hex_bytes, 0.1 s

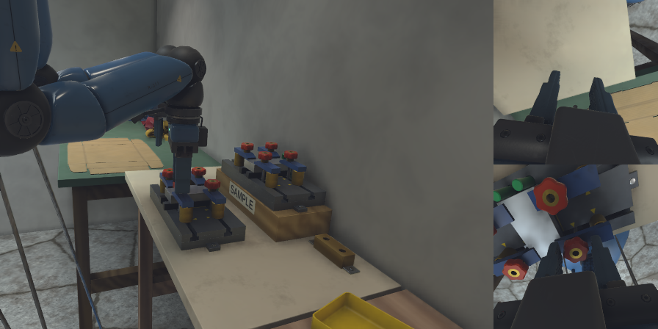R -112 236 674, 0 100 0, 27 0 -96, 40. L -204 226 980, 0 100 0, -100 0 8, 40. Base. Camera 1046, 2 27 96, 100 -8 0

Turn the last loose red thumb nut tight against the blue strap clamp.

80080080080080252494580080080080080080091C800800800
